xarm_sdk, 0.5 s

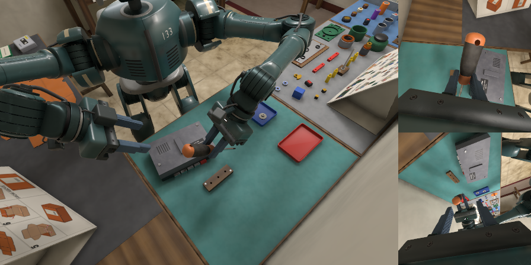R 456 -113 282, -1 67 -74, -100 0 2, 55. L 486 39 164, 7 -58 -81, -99 -11 0, 26. Base. Camera 756 -77 676, -53 18 -83, 39 92 -5
right.set_servo_cartesian([456.0, -112.8, 282.2, 178.8, 42.0, -90.8])
right.set_gripper_position(422)
left.set_servo_cartesian([486.0, 38.7, 164.0, -179.9, -35.8, -83.7])
left.set_gripper_position(205)
base.move(0.0, 0.0, 0.0)

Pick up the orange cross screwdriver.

right.set_servo_cartesian([456.3, -74.9, 270.4, 178.7, 42.0, -90.9])
left.set_servo_cartesian([457.6, 15.1, 180.8, -180.2, -45.0, -90.2])
left.set_gripper_position(0)
base.move(-0.2, 0.0, 0.0)
